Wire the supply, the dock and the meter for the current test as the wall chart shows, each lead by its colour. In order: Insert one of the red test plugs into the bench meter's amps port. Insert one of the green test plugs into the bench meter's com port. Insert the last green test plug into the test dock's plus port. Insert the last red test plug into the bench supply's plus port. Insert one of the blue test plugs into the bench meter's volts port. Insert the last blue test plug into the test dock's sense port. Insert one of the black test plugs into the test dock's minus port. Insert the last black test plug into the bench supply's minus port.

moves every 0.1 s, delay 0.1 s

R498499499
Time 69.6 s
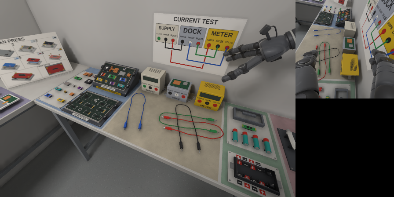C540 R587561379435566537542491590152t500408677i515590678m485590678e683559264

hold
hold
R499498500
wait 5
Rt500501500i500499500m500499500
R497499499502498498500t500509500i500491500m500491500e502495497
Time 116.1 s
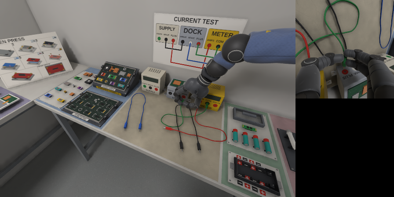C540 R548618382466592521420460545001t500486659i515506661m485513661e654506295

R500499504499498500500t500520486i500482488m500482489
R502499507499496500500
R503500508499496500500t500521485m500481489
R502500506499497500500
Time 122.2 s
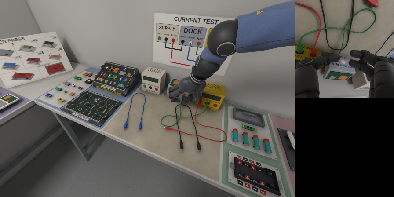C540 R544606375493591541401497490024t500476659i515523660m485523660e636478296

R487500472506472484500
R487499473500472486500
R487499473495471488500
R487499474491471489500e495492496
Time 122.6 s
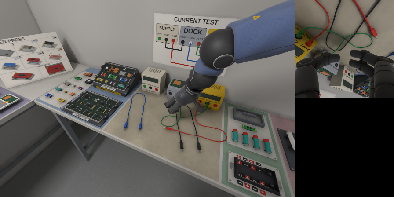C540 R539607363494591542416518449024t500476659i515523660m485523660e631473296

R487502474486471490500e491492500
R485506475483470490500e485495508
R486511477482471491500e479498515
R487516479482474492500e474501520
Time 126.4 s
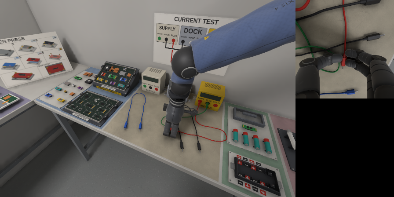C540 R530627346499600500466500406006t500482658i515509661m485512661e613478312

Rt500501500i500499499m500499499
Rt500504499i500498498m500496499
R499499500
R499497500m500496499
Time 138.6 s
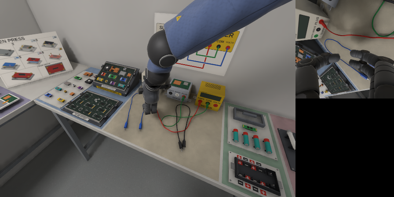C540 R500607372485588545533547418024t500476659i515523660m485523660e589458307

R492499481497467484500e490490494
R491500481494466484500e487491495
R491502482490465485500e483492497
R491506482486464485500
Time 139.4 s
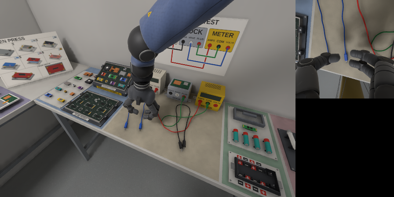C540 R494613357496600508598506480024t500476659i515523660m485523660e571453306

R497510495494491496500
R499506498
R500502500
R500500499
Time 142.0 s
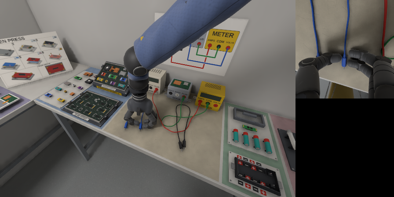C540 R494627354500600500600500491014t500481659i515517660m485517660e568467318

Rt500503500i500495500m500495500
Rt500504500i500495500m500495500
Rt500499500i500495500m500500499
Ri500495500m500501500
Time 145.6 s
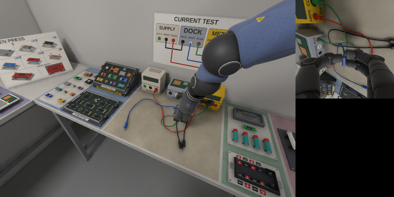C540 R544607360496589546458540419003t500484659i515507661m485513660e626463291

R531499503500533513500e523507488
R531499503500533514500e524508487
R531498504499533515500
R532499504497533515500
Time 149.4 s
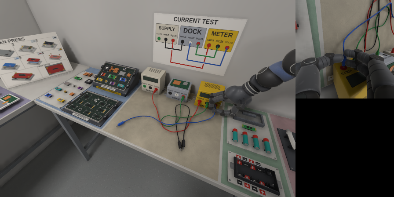C540 R588618371460589523420454537001t500485659i515506661m485512661e675503262

Rt500517489i500485491
hold
Rt500518488i500484490m500485491
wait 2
R500498502t500519487i500483489m500484490
R501498504
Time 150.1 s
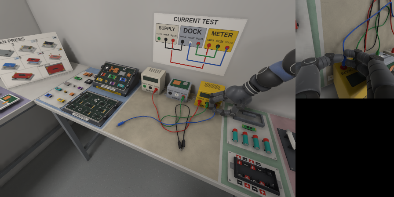C540 R588618371460589523420454537001t500486659i515506661m485512661e675503262

R502498506
R502498507t500520486i500482488m500483489e498499503
R503498508
R503498508t500521485m500482489
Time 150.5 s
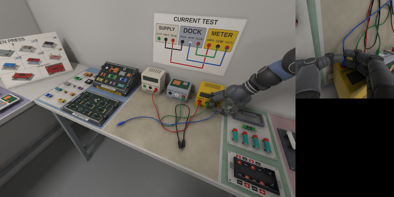C540 R589618373459589523420454537001t500486659i515506661m485511661e675502264

R504499508
R504499510t500522484i500481487m500481488
hold
hold
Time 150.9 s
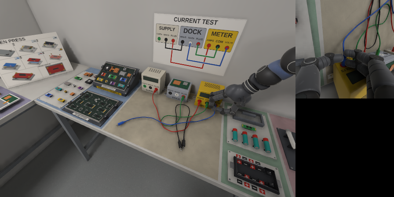C540 R589618374459589522419454537001t500486659i515506661m485511661e674502265

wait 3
R503499506
R501499503
R500499501
R499499500
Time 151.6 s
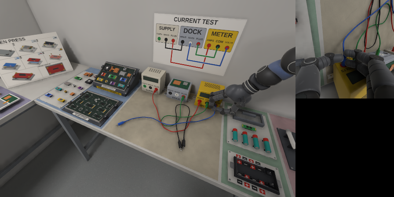C540 R589618373460589523420454537001t500486659i515506661m485511661e675502265

R499498499
hold
hold
hold
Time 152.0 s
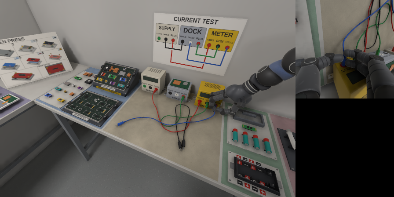C540 R589618372460589523420454537000t500486659i515506661m485511661e675502263

hold
R499499500t500520485i500483488m500483489
Rt500509492i500496494m500494494
Rt500496498i500511498m500507498
Rt500490501i500516499m500511499
R499498500t500488502i500516500m500512500
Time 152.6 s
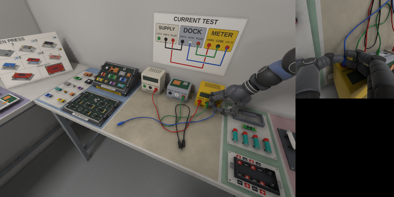C540 R589618373460589523420454537011t500482658i515514659m485516659e675502263

Rt500493501i500509501m500507501
Ri500503501m500502501
Rt500501499
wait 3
R498495498
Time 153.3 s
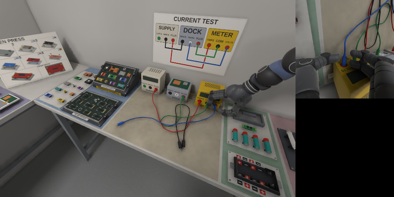C540 R589618373460589523420454537024t500476658i515523660m485523660e675502263

R496491496501499499500
R492484496503497495500e494484499
R486478497505495490500
R473476496509489482500
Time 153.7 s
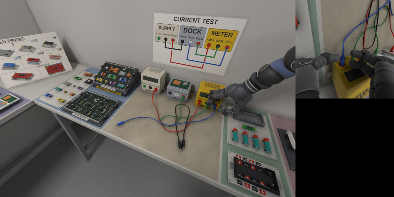C540 R587614372463590525416456533024t500476658i515523660m485523660e671495263

R461480495513483476500
R452487494515478472500e458466538
R447493493515474470500e461487548
R446497492513472474500e460493548
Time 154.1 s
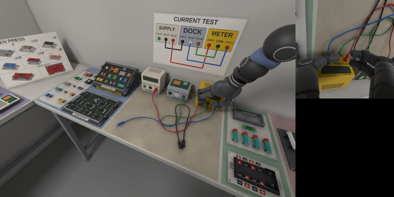C540 R573607370485593534402481507024t500476658i515523660m485523660e659482273

R447499493510471479500e455486542
R448499493507470483500e456483533
R447499492504470485500
R448499492502470487500
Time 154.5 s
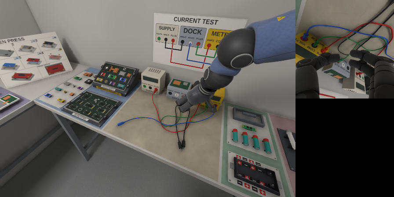C540 R551607367497589546408516464024t500476658i515523660m485523660e639476291

R448499494501469489500
R448500494501469490500e470496520
R448500493502469490500e468494518
R447498493501469490500
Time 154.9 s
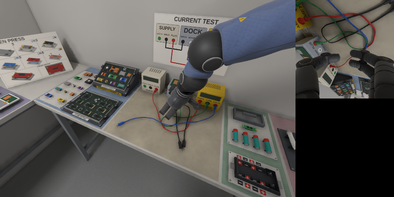C540 R526607364492588546444534424024t500476658i515523660m485523660e619471304

R447498493499469490500
R448499493497468489500
R448500494494468489500e461497517
R448503495489468488500e454497518
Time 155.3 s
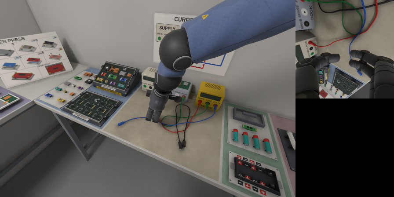C540 R503606360486591538491537408024t500476658i515523660m485523660e602469311

R447506495486468487500e445500521
R449511496485469487500e437504522
R454516496486471488500e434507520
R464517497488478491500e443509516
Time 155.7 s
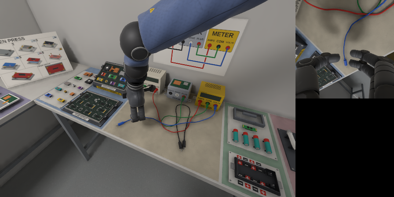C540 R484610358491598516535518408024t500476658i515523660m485523660e581469318

R476515497491485494500
R488510498495492497500
R496506499498497499500
hold
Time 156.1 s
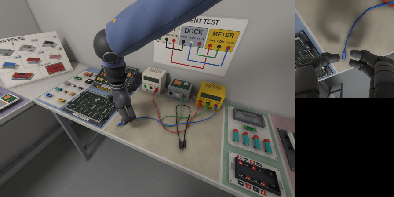C540 R473617357500600500559500419024t500476658i515523660m485523660e562473323

hold
hold
hold
hold
hold
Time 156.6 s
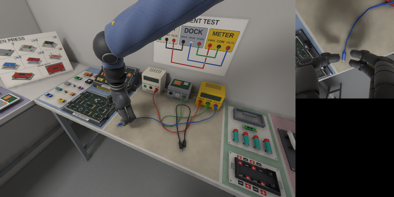C540 R473617357500600500559500419024t500476658i515523660m485523660e562473323

hold
R501499499
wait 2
R500499499
hold
R500500499500501500500
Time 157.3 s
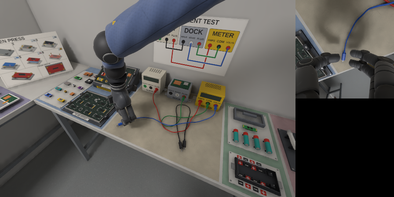C540 R474617357500600500559500419024t500476658i515523660m485523660e562473323

R499504498500503500500
R498509498500504500500
R498513498500505500500
R498514498500505500500
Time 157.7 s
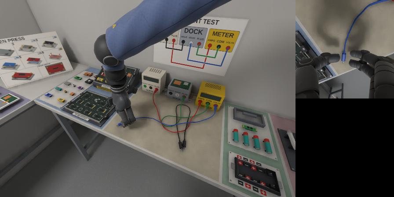C540 R473621356500600500554500416024t500476658i515523660m485523660e562476325

R498514498500503500500
R499512498
R499508498501501500500
R499505499
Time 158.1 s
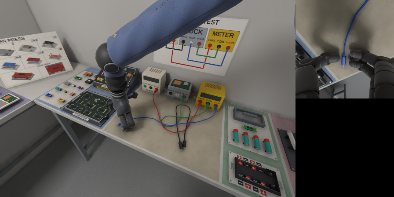C540 R473627356500600500551500414024t500476658i515523660m485523660e561480327

hold
hold
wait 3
R500500499t500505501i500495500m500495500
hold
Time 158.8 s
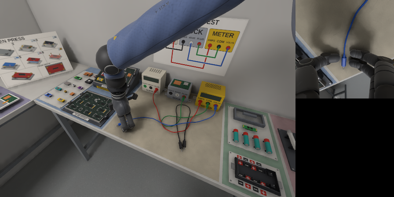C540 R473627356500600500551500414024t500476658i515523660m485523660e561480328

R500500499t500504500i500495500m500494500
Rt500503500i500495500m500495500
Rt500503500i500495500m500495500
Rt500503500i500495500m500495500
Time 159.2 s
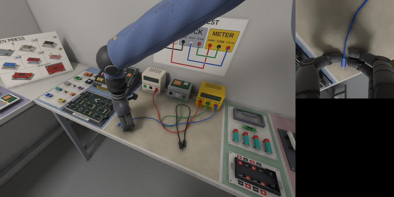C540 R473627356500600500551500414014t500481659i515517660m485517660e561481328

Rt500504500i500495500m500495500
Rt500499500i500495500m500499500
Ri500495500
Ri500494499
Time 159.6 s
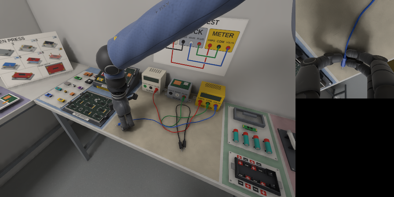C540 R473627356500600500551500414007t500483659i515512661m485513661e561480328

Ri500494500
Ri500494500
R499499499i500494500
R499497500t500505498i500497498m500497499
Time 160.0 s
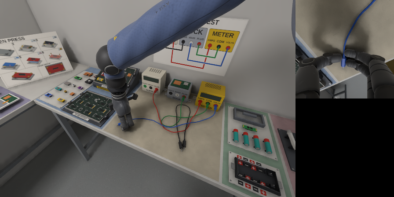C540 R473627356500600500551500414007t500481659i515507661m485513660e561480328

R499493500t500506498m500496499
R500489499
R500487498i500498498m500496498
R500487499t500504498m500496498e499492495
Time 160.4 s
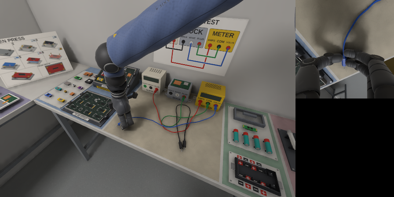C540 R473625356500600500551500414004t500484659i515506661m485513661e561479327

R500492499
R499497499i500497498
R499499499t500505498i500496498m500495498
hold
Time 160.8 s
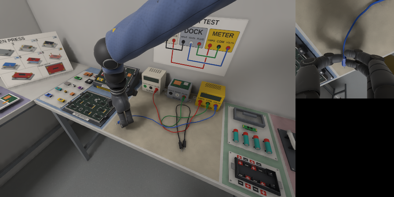C540 R473622356500600500551500414003t500484659i515506660m485513661e561476325

Rt500506497i500495497m500495497
R500499499m500494497
Rt500506497i500494497
Rt500507497m500493497
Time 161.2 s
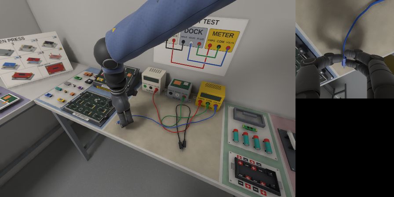C540 R473622356500600500551500414003t500485658i515506661m485512661e561476325

Rt500507496i500494496m500493496
R501495500500501499500t500508496i500493496m500492496
R502490500500503500500
R507483502503508501500t500509495i500492495m500491495
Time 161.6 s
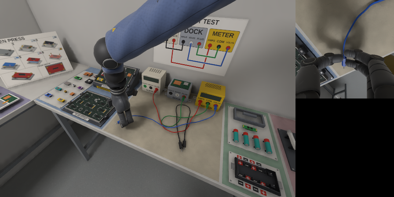C540 R473620356500600500550500413002t500485658i515506661m485512661e562475325

R514477505506515503500
R522473508510523506500
R528474510514529509500t500510495i500491495m500490495e551491486
R532481511516533513500t500511494i500491494e556496485
